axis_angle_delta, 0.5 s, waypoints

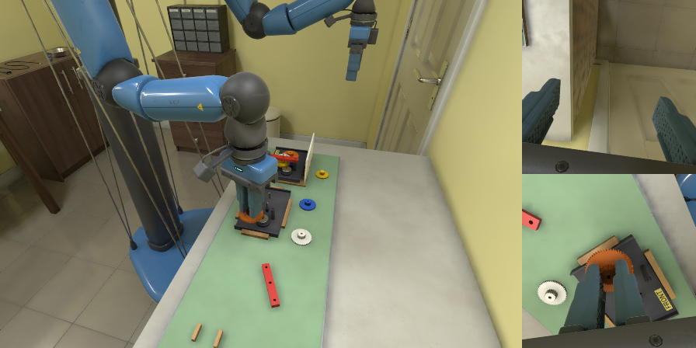R 476 -296 933, 0 -1 -100, -96 29 0, 15. L 595 226 1061, 0 0 -100, 0 100 0, 94. Base. Camera 642 -655 1312, -30 74 -60, 93 36 -2

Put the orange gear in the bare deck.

right position: 0.2 9.6 0.0; rotation: 0.08 0.00 -1.00 7.1; gripper: 0.8
left position: 0.0 0.0 0.0
base: 0.0 0.0 0.0
